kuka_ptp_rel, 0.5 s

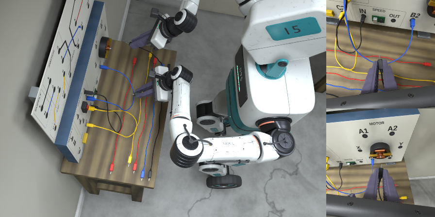R joints 125 41 -107 123 -105 81 -75, 511 -171 260, 64 -10 -76, -34 -93 -16, 12. L joints 103 10 -107 109 -119 74 -67, 491 -31 110, 56 -8 -82, 8 -99 15, 12. Torso joints 327. Camera 503 537 1464, -7 -35 -93, -100 1 7

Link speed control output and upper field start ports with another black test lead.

R: PTP_REL {A1 -4.16, A2 -2.90, A3 1.07, A4 -12.79, A5 -0.87, A6 -7.89, A7 -13.54}
R: GRIP(0.0)
L: PTP_REL {A1 -4.43, A2 -2.99, A3 -0.28, A4 -20.92, A5 2.96, A6 -14.54, A7 -23.87}
L: GRIP(0.0)
